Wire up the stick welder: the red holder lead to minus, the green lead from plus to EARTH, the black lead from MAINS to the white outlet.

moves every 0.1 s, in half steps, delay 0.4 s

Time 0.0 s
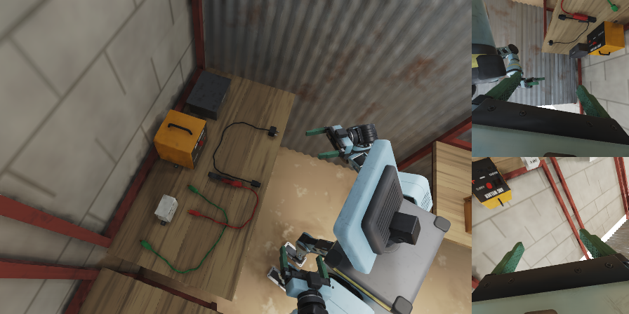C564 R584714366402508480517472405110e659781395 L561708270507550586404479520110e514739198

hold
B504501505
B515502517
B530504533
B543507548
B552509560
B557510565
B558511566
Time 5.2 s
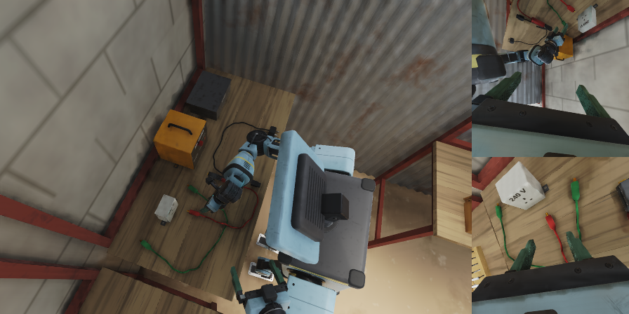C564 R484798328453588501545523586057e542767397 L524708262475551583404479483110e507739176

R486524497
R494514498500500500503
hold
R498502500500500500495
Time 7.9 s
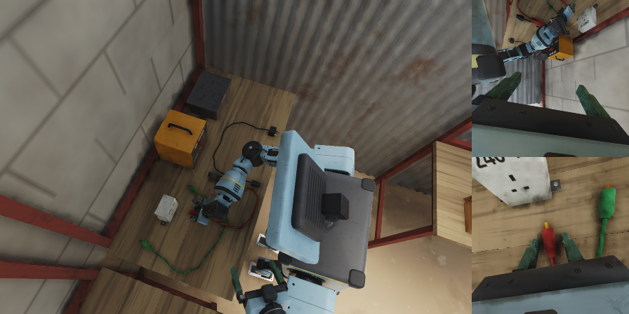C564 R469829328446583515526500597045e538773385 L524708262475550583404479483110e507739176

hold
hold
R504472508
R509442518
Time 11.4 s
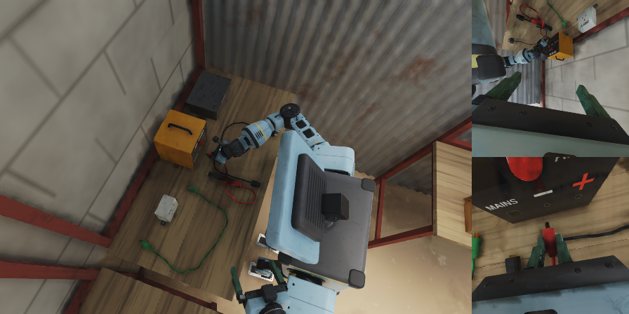C564 R488822403447583518533500594022e582760431 L524708262475550583404479483110e507739176

R488502505
R490502505
R490502505
R486500505
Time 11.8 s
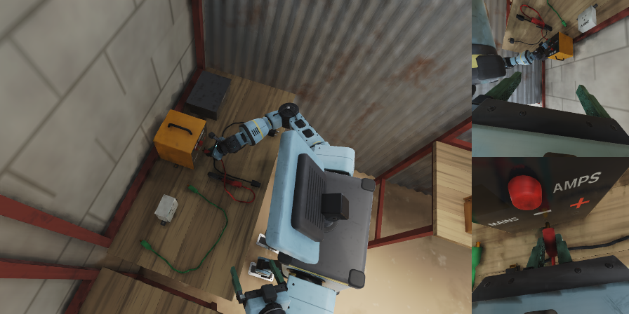C564 R483819407447583519532499595022e580759430 L524708262475551583404479483110e507739176

R486500505500500500500
hold
hold
hold
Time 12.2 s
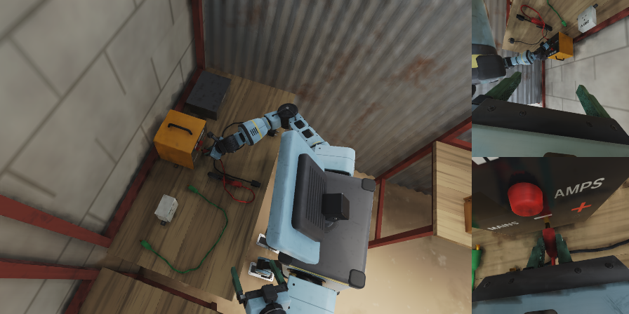C564 R482819408447583519532500595022e579759430 L524708261475550583404479483110e507739176

R496504502
R492504502
R488504505
R484502505
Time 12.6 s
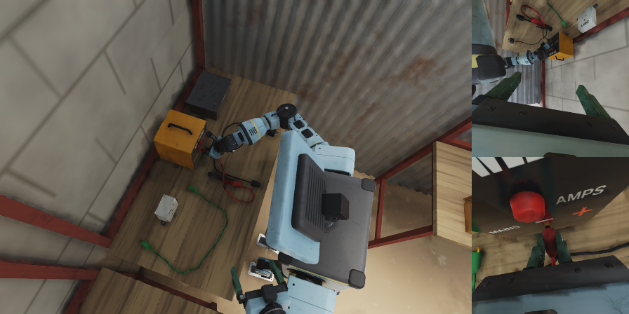C564 R480819408447583518532500595022e578759430 L524708261475550583404479483110e507739176

R482504507
R478504507500500502500
R476504509
R480504507
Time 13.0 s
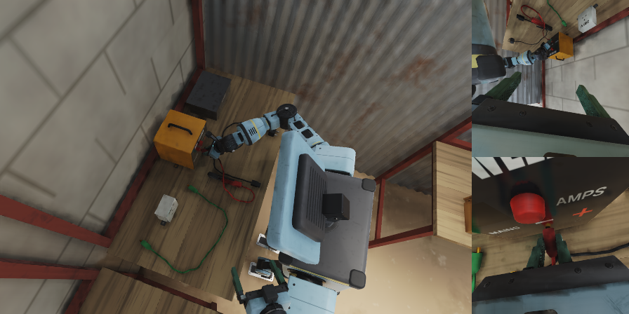C564 R480819408447583518533500595022e577759429 L525708261475550583404479483110e507739176

hold
hold
hold
R494502502
